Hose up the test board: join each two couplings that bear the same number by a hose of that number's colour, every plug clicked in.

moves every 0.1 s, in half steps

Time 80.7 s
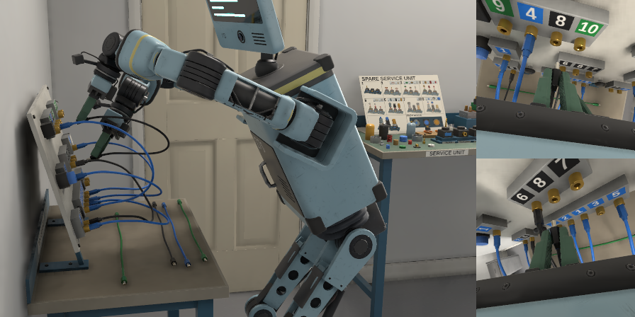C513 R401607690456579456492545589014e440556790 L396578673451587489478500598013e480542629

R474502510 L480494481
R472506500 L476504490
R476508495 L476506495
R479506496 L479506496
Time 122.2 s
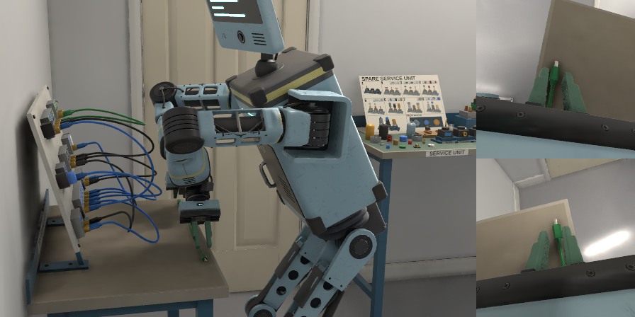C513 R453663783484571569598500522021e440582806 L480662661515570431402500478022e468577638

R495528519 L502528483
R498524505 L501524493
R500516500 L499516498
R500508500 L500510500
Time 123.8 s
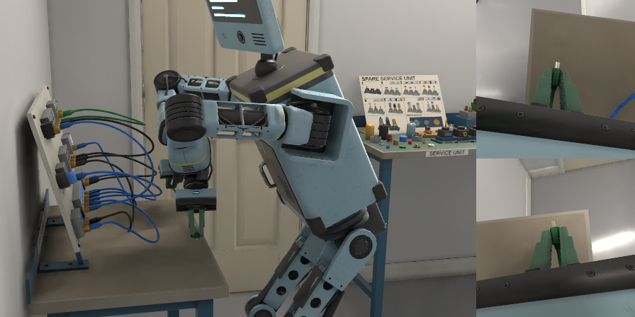C513 R444652783473576560593503538014e442572813 L474650659504573431400502496014e470568634

R458410478487468501500e526428538 L463406500504536495500
R456414472488466502500 L459410496504536495500
R454416467488464502500 L458412494505536497500
R451414461487466501500 L456414491505536497500e543430462
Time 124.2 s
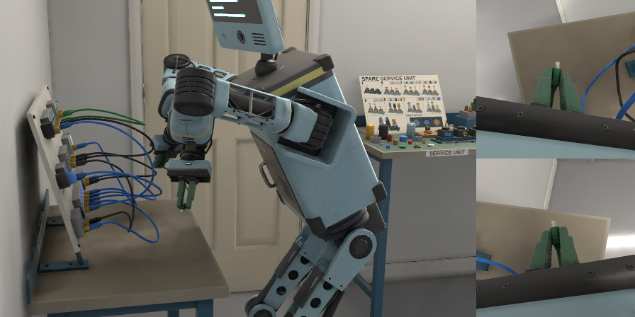C513 R434633776459580543579509560014e448558822 L465630658488576436403504524014e477551628

R452414456487466501500 L454414487505538497500e550436458
R450416452487466501500 L451414486505538497500e554446453
R451418450487464501500 L448416486505536497500e555456455
R449420446485464502500 L445418488504536495500e553464456
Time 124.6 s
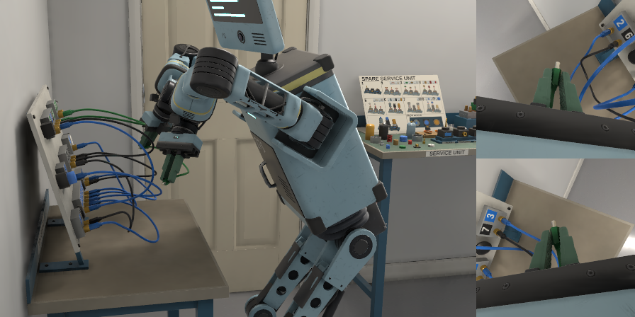C513 R423614765450584522561516577014e454549828 L454611655473579445413505550014e488539618

R449422442485466502500 L441420490504538495500e549474461
R449426439487466501500 L438424492505538497500e544482464
R450430436487464501500 L433426492505538497500e536490470
R451434434485464502500 L431430495505538497500e527494478
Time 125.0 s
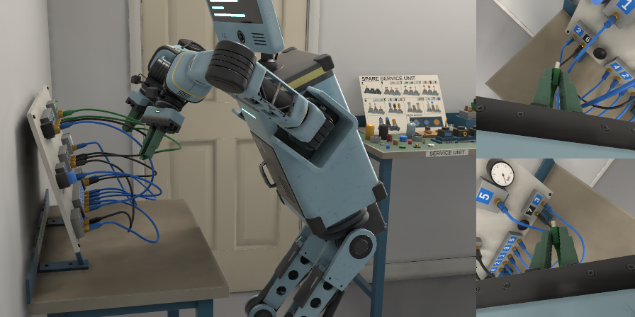C513 R412598752447585499539526588014e457545828 L440595653462582457431505572014e498535611

R451438434485466502500 L430434498505538497500e517498486
R451442434485466502500 L428440502505538497500e508502491
R453448433485464502500 L429450504505538497500e500506496
R454452432485464502500 L429460508505536497500e492506502
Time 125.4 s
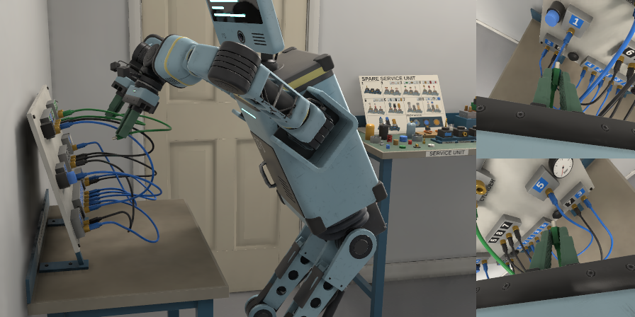C513 R401585737449583476515536592014e455544824 L425582654454585473454503589014e500535609

R453454430487466501500 L425466510505536497500
R449462426488468502500 L415476512505534497500
R443468424488472502500 L406484509504530500500
R452482440491482500500 L421494506503520501500
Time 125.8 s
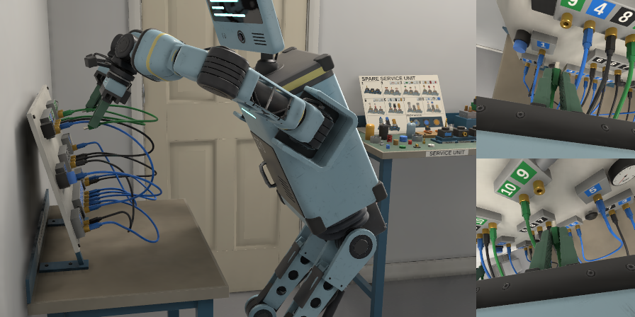C513 R390578721456579458495545589014e449546815 L406578656451587488475500597014e493538613

R467492461496492500500 L444500502500510500500
R483496482 L473500501
L494500501
hold
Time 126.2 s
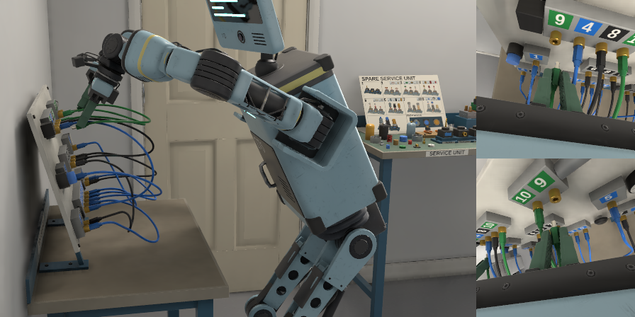C513 R387577717457579456493546589014e446546809 L401578656451587489478500598014e489540616

hold
hold
R490500510 L493494488
R479500519 L485490478
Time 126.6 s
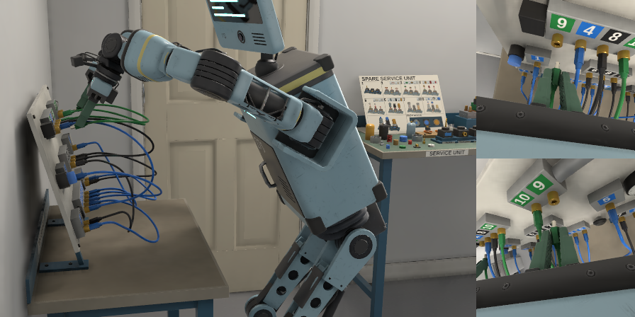C513 R385577719456579456493545589014e446547809 L400577654451587489478500598014e489540616

R472504511 L480496481502500499500
R472506500e495502487 L476504490
R476506495501500502500e496498484 L475506493
R481504495 L478506494
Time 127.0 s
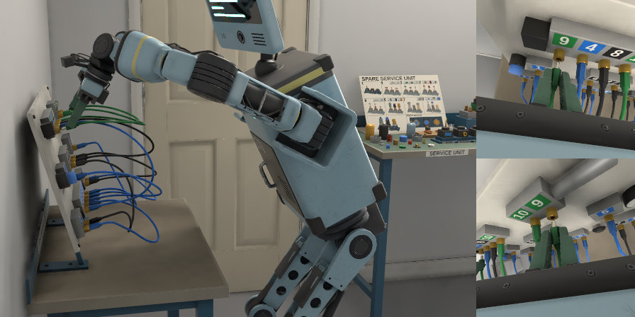C513 R380578719456579457493545589014e446547808 L395578652452587489478500598014e487542617

R479506496 L478506494498500501500
R474506494 L475504496499500503500
R472508495499502503500 L473506492
R469510494 L470508492500500504500
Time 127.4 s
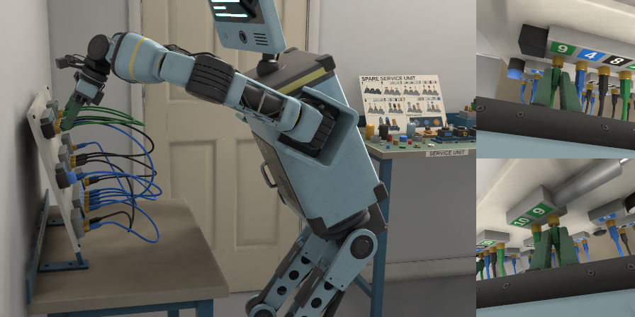C513 R377579719456579457493545589014e444549804 L393579651453587489478500598014e485543620

R465512495 L465512490498500505500
R461516492 L461514488
R464518493 L461516488
R461520492 L461520488499500507500
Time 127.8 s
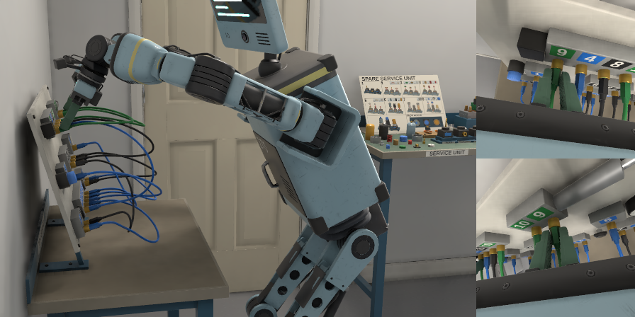C513 R376579718456579456492545589014e443550803 L392579651452587489478500598014e483544622

R458524491 L459522489
R458526491498504505500 L458524487
Le498502501
R461526492 L461524488
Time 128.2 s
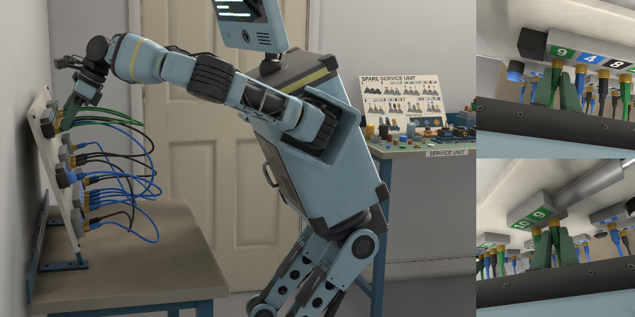C513 R376579718456578456492545589014e443550803 L392579651452587489478500598014e483544622

R474518494501502502500 L472518491
R486512496500502500500 L485510494499500503500
R495506498 L494504497
R500502500502500499500 L499500498500500500500
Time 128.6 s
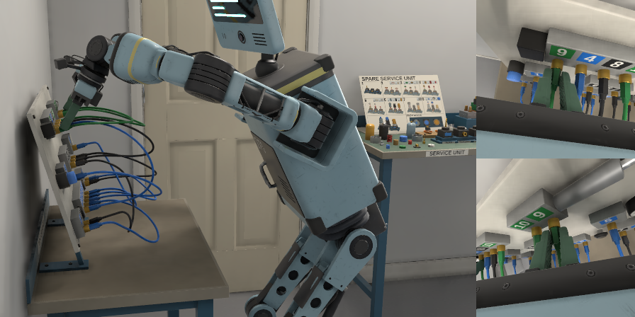C513 R376579718456578456492545589014e444549805 L392579651452587489478500598014e485542620

R500500500
hold
hold
R500500500499502498510 L499500498501500502510
R500500500499502498508 L499500498501500502508
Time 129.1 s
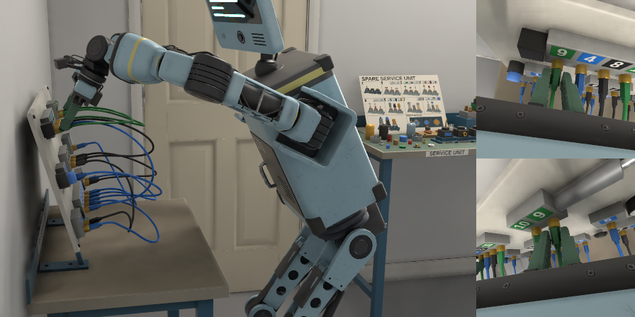C513 R376579718456579456493545589022e444549805 L392579651451587489478500598023e485542620

R500500500500500500500 L500500500500500500500
hold
R510494506 L510492501
R524478514 L525476504
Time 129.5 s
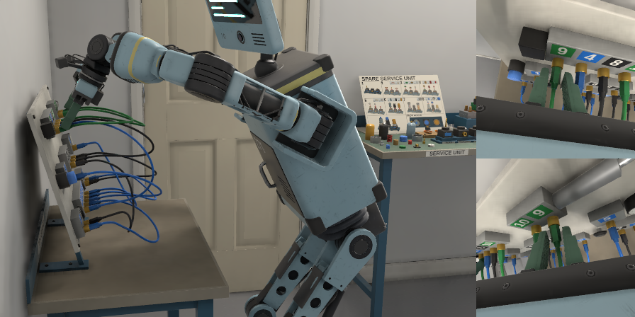C513 R377578719456579456493545589022e444549805 L393578651452587489478500598022e486542619

R540458526 L547458510
R551442538 L567444513
R562444545500500500503e534468552 L581450509500500500503
R574462545 L594476500
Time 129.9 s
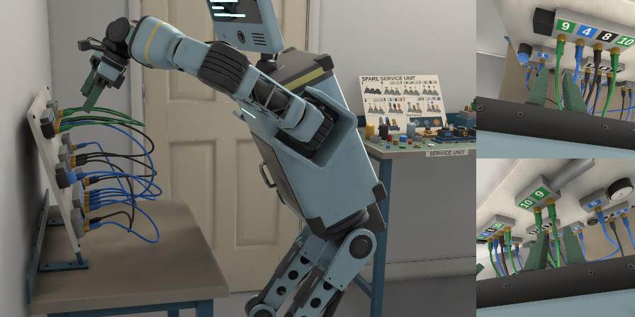C513 R389567727456578456492545589025e450543815 L408567653451586489478500598025e494536614

R584480542502500499528 L601500491501500497530
R591488538 L601508487
R580492533500500500521 L589508486499500498521e548516450
R559496524 L567508488e534518462
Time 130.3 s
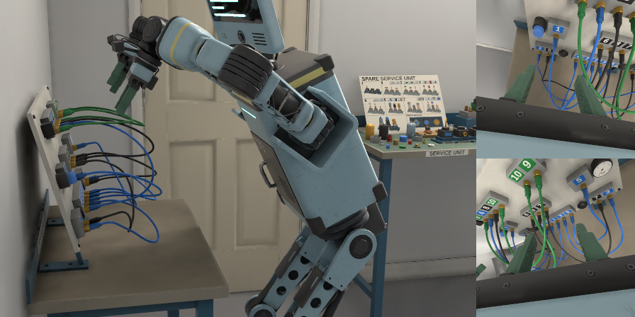C513 R407564735455578456492545589060e458542828 L428568651451586489478500598060e506537603

R535502513 L538506490
R514502504 L513504495
hold
hold
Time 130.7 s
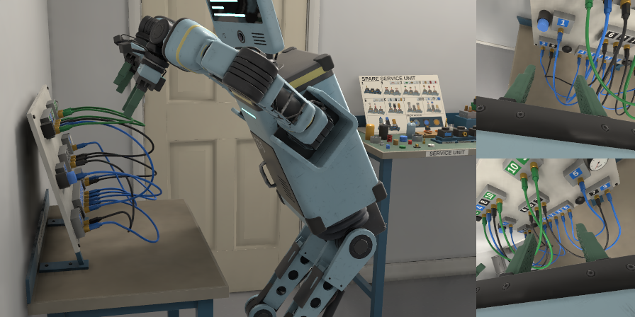C513 R410564736456578456492545589060e460542831 L431569650452587489478500598060e509538600

L500500500
hold
hold
hold
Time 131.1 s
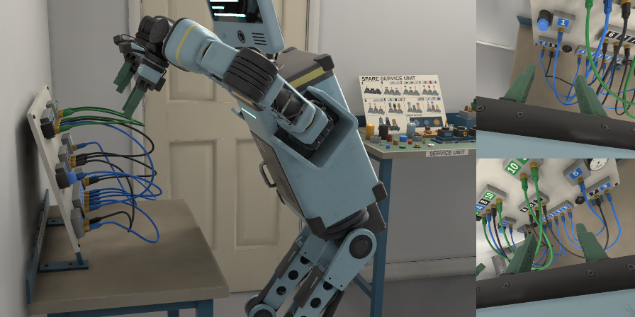C513 R410564736456578456492545589060e460542830 L432569650452587489478500598060e508538600

hold
hold
hold
hold
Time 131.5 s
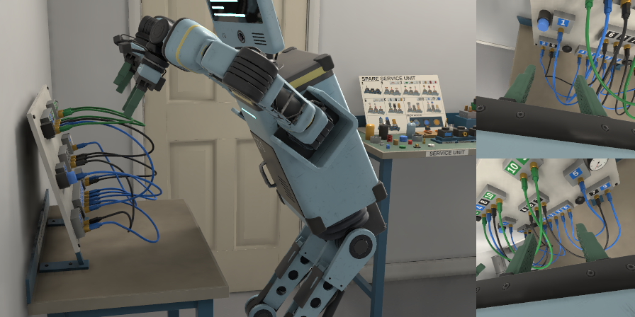C513 R410564736456578456492545589060e460542830 L432569650452587489478500598060e508538600

done
